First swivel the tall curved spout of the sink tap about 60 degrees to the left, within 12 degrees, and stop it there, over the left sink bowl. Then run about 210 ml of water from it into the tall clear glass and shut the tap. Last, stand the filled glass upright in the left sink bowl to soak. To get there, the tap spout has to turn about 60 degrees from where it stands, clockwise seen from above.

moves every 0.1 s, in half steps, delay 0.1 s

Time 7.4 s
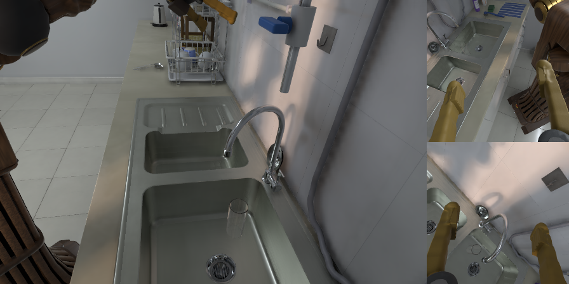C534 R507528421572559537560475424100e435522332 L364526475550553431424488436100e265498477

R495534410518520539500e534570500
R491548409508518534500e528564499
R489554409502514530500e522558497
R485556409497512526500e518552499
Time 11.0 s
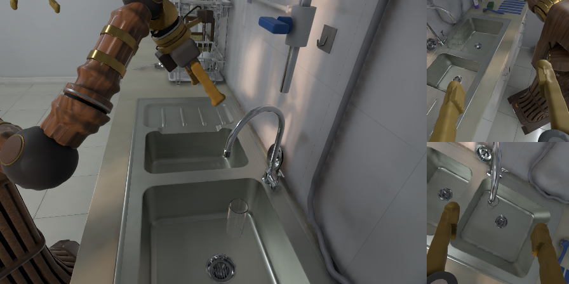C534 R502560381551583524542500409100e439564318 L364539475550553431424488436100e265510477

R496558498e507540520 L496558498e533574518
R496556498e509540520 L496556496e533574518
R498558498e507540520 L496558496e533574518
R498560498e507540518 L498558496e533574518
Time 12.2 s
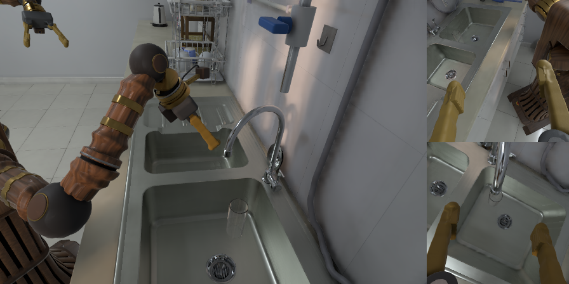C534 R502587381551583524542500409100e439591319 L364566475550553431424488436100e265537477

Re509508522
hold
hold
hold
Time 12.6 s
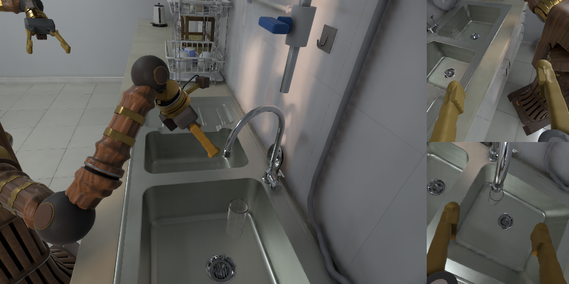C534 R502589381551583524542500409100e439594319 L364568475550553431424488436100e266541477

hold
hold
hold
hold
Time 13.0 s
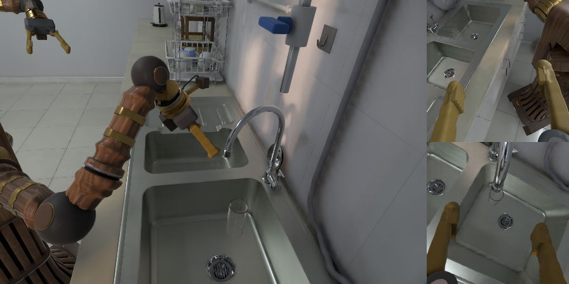C534 R502589381551583524542500409100e439594319 L364569475550553431424488436100e266541477

hold
hold
hold
R514506509500500500460
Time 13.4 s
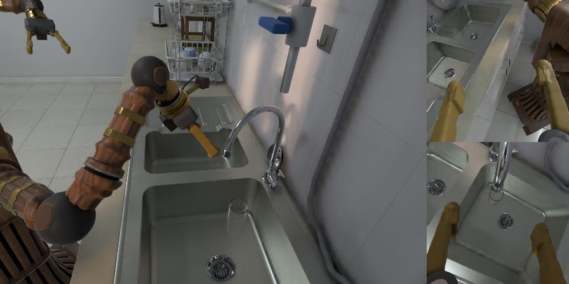C534 R502589381551583524542500409100e439594319 L364569475550553431424488436100e266541477

R531514520
R556526535
R574536546500500502467
R578546548
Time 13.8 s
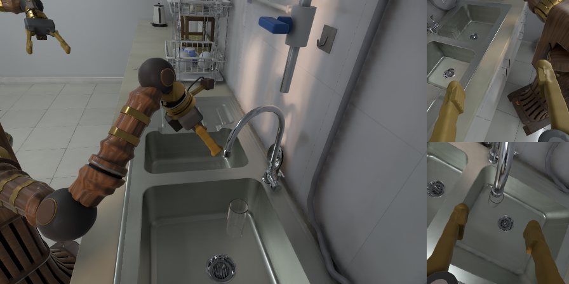C534 R509593385551583523542500409055e440591322 L364569475550553431424488436100e266541477

R572550544
R554546531502500498500
R537538518
R520526507
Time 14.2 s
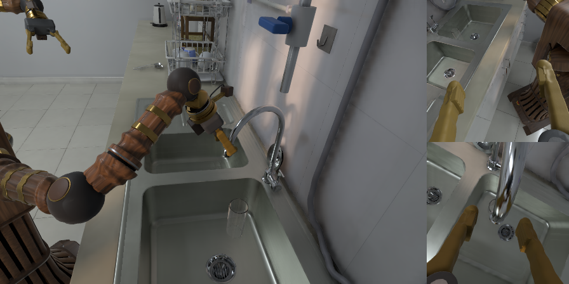C534 R519600391550583524542500409055e442589327 L364569475550553431424488436100e266541477

R508514502
hold
hold
hold
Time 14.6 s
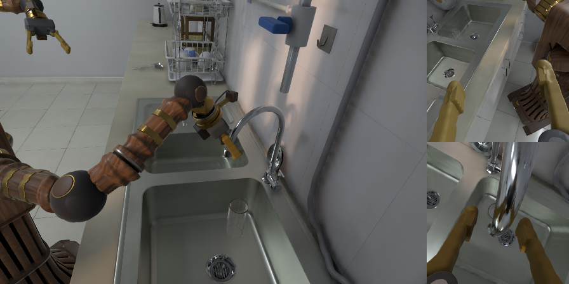C534 R520602392551583524542500409055e442589327 L364569475550553431424488436100e266541477

hold
hold
L496498494
L494498494
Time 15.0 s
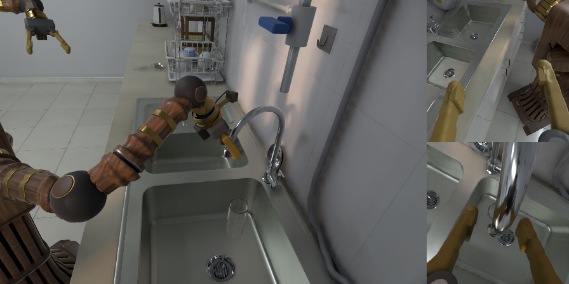C534 R520602392551583524542500409055e442589327 L364569475550553431424488436100e266541477

hold
hold
hold
hold
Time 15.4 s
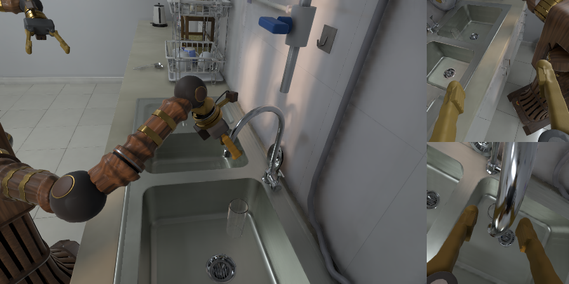C534 R520602392551583524542500409055e442589327 L364569475550553431424488436100e265540477

R496498498500500500461
hold
hold
hold
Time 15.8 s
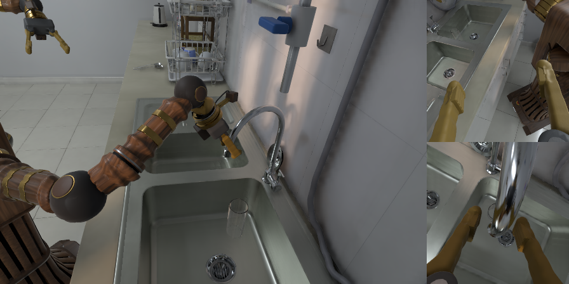C534 R520602392551583524542500409028e442589327 L364569475550553431424488436100e265540477

hold
hold
R492498506500502500500
R483496519500506500490
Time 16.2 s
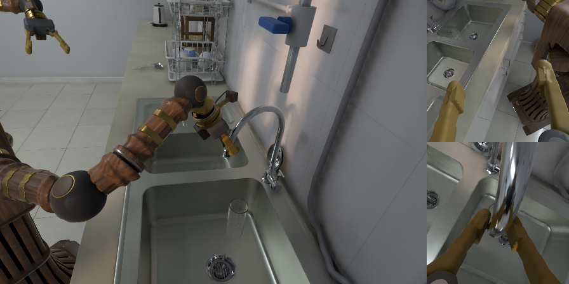C534 R520602392551583524542500409022e442589327 L364569475550553431424488436100e265540477

R472496541500512502500
R463496564500518502500
R458496584500522502500
R459496596500524500500
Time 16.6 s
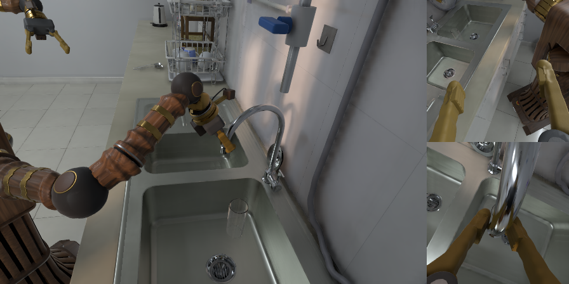C534 R517602398552583520535500406022e443586331 L364569475550553431424488436100e265540477

R465496604500524500500
R470496607500526498500
R478496607502526498500
R486496605502528496500
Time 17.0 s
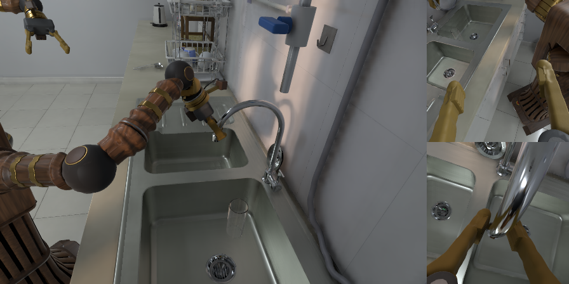C534 R512602414554583512522500402022e445579344 L364569475550553431424488436100e265540477

R494496606502526496500
R502496606502526494500
R511494605501520490500
R519494603501514482500
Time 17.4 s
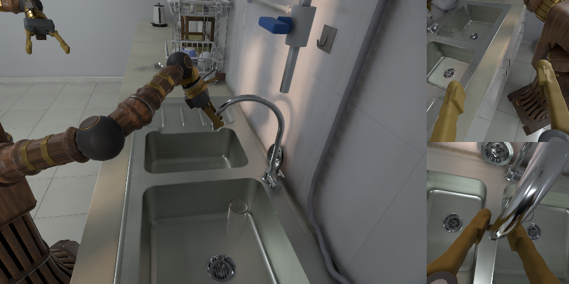C534 R514602432557582503505500400021e444573363 L364569475550553431424488436100e265540477

R521494591501506478500
R520494575503500476504
R513494553503494482500
R502494530
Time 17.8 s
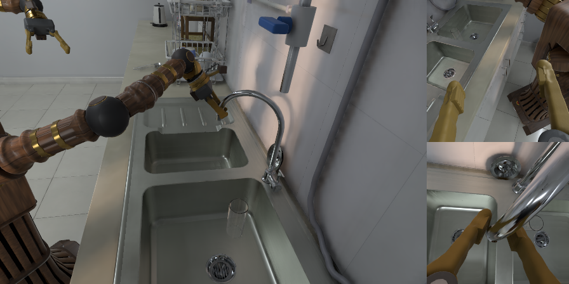C534 R519601444566575501502499400018e441573376 L364569475550553431424488436100e265540477

hold
hold
hold
hold
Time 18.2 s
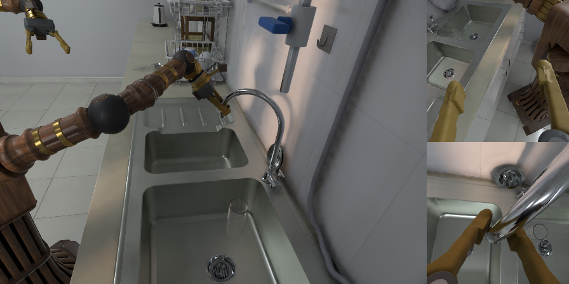C534 R520601446568573502503500400018e441573378 L364569475549553431424488436100e265540477

hold
R486496499
hold
hold
R486496499500498500532
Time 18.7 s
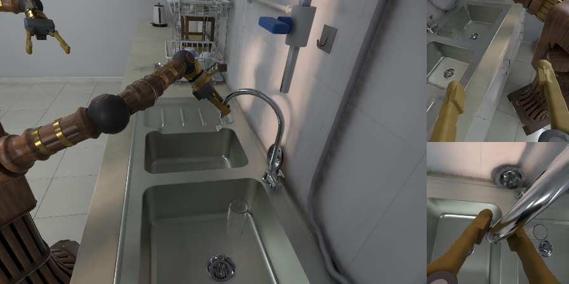C534 R520601446568573502503500400018e441573378 L364569475549553431424488436100e265540477

hold
hold
hold
hold
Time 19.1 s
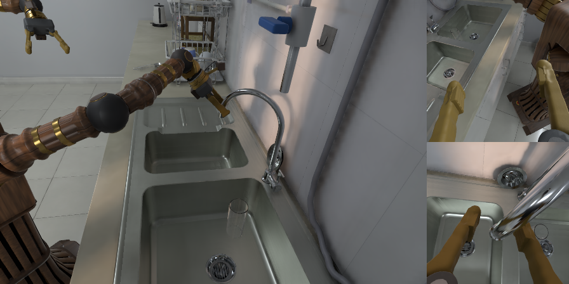C534 R518601447568573503504500400050e441573378 L363569475550553431424488436100e265540477

L498498496
R482496495500500500520
R462492498
R432486498
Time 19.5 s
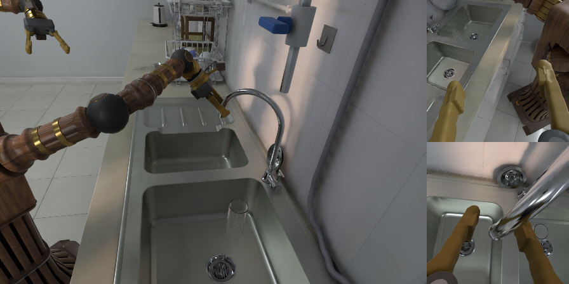C534 R517601447568573503504500400065e441572377 L364569475550553431424488436100e265540477

R402480501
R397486481500500502522e503496480
R415504445500498506500
R453526407500496508500
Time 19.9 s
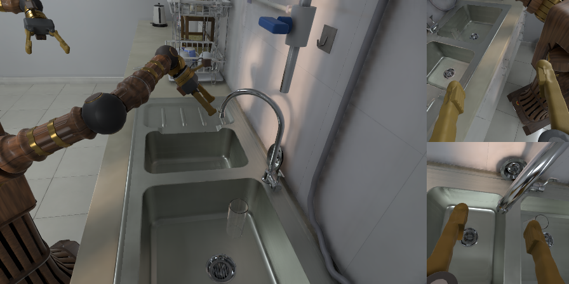C534 R503599446568573503505500400092e442570369 L363568475549553431424488436100e265540477

R488542383499496510500
R513550372499496512500
R527554369499496512500
R533554368499494512500
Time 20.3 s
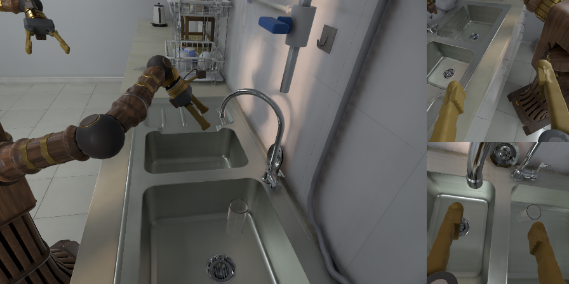C534 R504607426564577505508500400092e445577351 L364569475549553431424488436100e265540477

R533556368497494512500
R533556370497494512500
R533560372497494512500
R536568378497496510500
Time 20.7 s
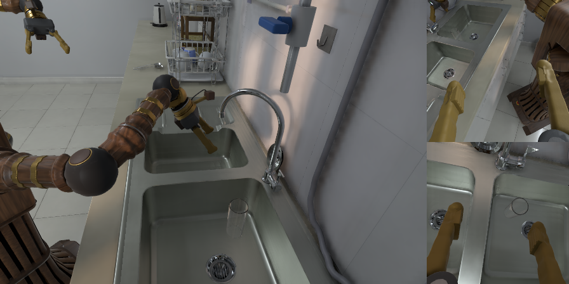C534 R509615407559581507511500401092e444586335 L364568475549553431424488436100e265540477

R536580386499496510500
R537594402500496508500
R538608424
R537620448500498504500
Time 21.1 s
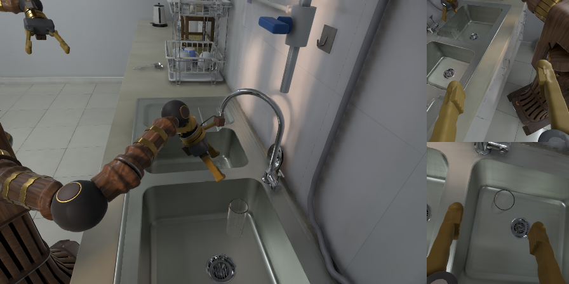C534 R514627394556583508513500401092e442596324 L364568475550553431424488436100e265540477

R536628472
R529622485
R522602493
R514572497
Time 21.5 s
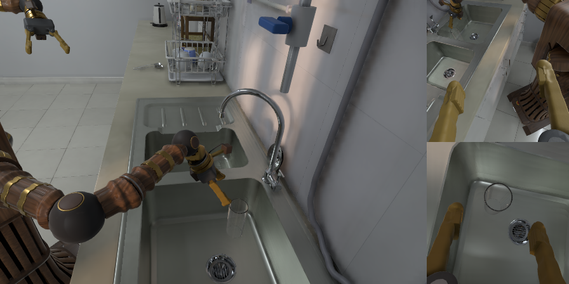C534 R520646391554584508513500401092e442599323 L364569475550553431424488436100e265540477

R506540498
hold
hold
hold
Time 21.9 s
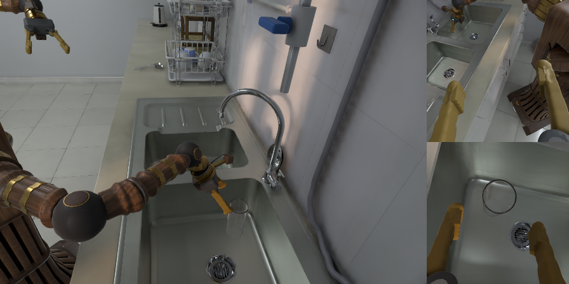C534 R521651391555583508513500401092e442599324 L364568475550553431424488436100e265540477

hold
R506512498
R518528501
R532548502
R540560502
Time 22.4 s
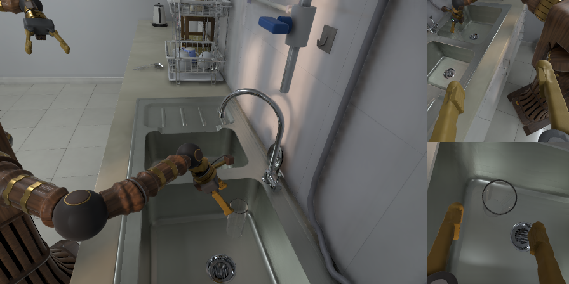C534 R524655391555583508513500401092e443598327 L364568475550553431424488436100e265540477

R540564502
R538560502
R536556502
R532552502
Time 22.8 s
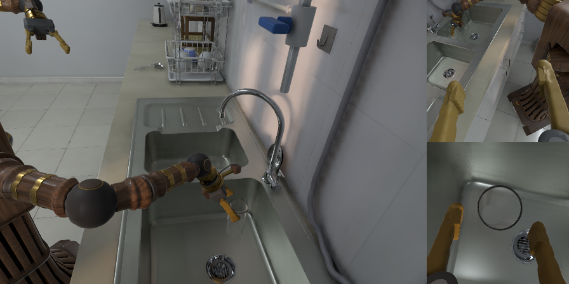C534 R529664392554584508513500401092e446598334 L364569475550553431424488436100e265540477

R524542499
R516532499
R508518498
hold
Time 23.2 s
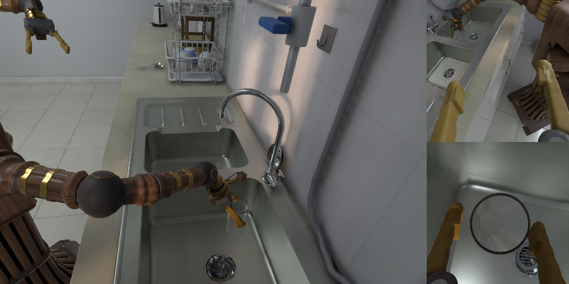C534 R534670392555583508513501401092e447599339 L364569475550553431424488436100e265540477

hold
R496498496500500500460
R496496496500500500460
R494496496500500500460
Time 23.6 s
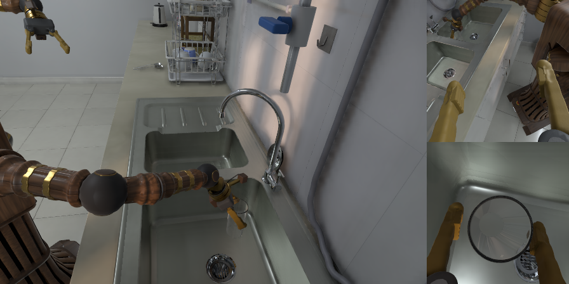C534 R534671393555583508513501401080e447599340 L364568475550553431424488436100e265540477

R494496496500500500474
hold
hold
hold
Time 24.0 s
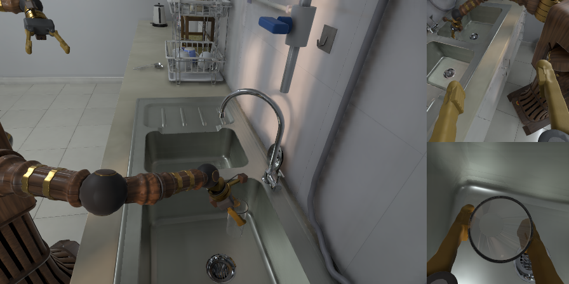C534 R534671393555583508514501401063e447599340 L364569475550553431424488436100e265540477

hold
R488476493
R480452493
R468418490
R458392490
R452376490
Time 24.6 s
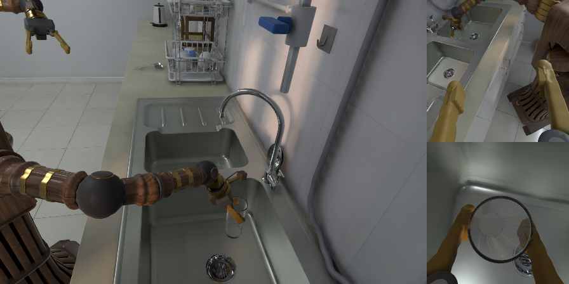C534 R531663392555583508514501401063e446597334 L364569475549553431424488436100e265540477

R448370489500498500500
R440370493
R432374496
R422380504
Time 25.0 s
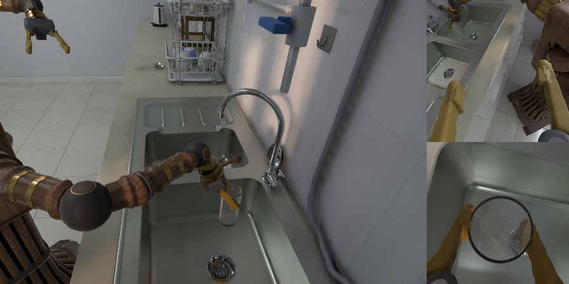C534 R523644391555583508514501401063e442597326 L364568475549553431424488436100e265540477

R413390511
R403400519
R399410523
R409426523500498500500
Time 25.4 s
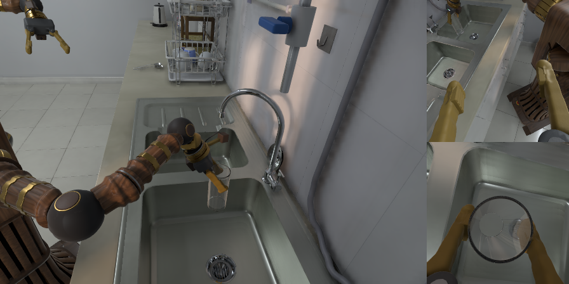C534 R512630394555583508514501401063e441597322 L364568475549553431424488436100e265540477

R425442518
R451464511
R472480505
hold
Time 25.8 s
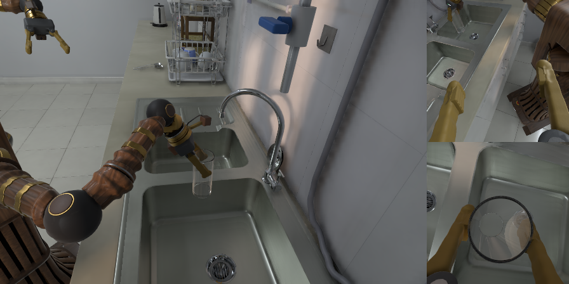C534 R502622397555583509515500401063e441596322 L364569475549553431424488436100e265540477

hold
hold
hold
R489496521e516472543
R481496549e521460561
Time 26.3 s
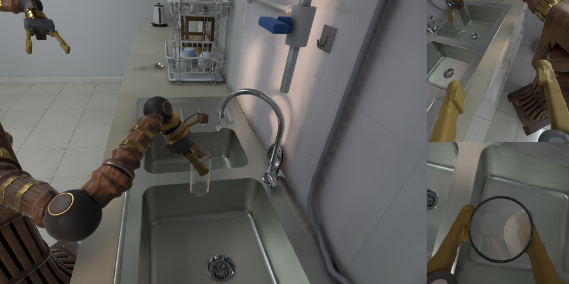C534 R501622397555583509515500401063e441596322 L364569475550553431424488436100e265540477

R469496589
R462496618
R455496638500498500500
R450496646
